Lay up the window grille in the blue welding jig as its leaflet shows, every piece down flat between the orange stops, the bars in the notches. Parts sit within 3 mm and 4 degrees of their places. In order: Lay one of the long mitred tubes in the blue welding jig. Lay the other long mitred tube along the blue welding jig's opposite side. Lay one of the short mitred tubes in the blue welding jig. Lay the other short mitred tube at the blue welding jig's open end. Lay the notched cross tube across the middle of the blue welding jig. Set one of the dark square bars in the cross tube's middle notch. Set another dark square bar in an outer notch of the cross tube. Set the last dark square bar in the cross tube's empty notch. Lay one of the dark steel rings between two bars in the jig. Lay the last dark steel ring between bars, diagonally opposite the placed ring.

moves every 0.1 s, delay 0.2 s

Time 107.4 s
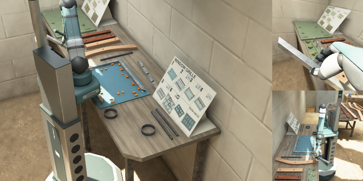C537 R372826826450585516532500595014t517533624i521562625m504561625e407712737

hold
hold
B500500495
B500500487
B500500477
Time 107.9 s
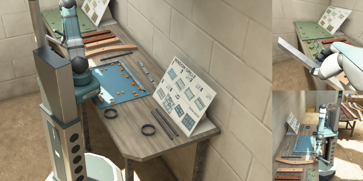C537 R371826826450585516532500595014t517533624i521562625m504561625e406713737

R502499500 B500500468
B500500459
B500500451
B500500444
R501499499 B500500437
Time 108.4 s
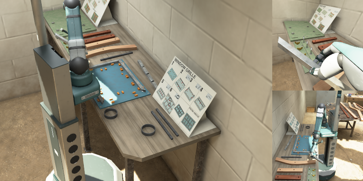C537 R388826829452585522542500591014t517533624i521562625m504561625e412713738

B500500431
B500500426
B500500422
B500500419
R501499500 B500500417
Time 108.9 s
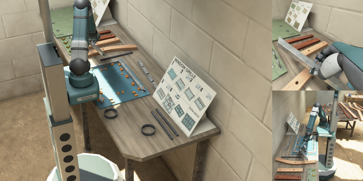C537 R427826830459585533563500578014t517533624i521562625m504561625e427713735

B500500416
B500500416
R500499499 B500500418
B500500420
B500500424
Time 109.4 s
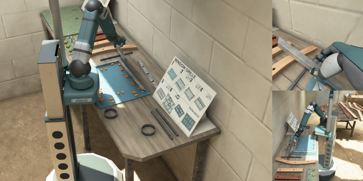C537 R473826818471585544584500555014t517533624i521562625m504561625e444713728

B500500428
B500500434
B500500440
R499499500 B500500447
B500500455
